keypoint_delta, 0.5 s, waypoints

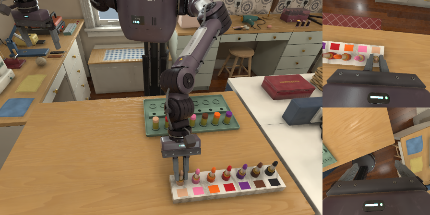R -445 318 716, 0 100 0, -98 0 18, 110. L 67 544 308, 6 87 -48, -99 0 -12, 16. Base. Camera 1500, 1 66 75, 100 -1 0

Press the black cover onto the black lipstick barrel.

R500499502500500500500500500 L501477503486500499510500502 B500500500
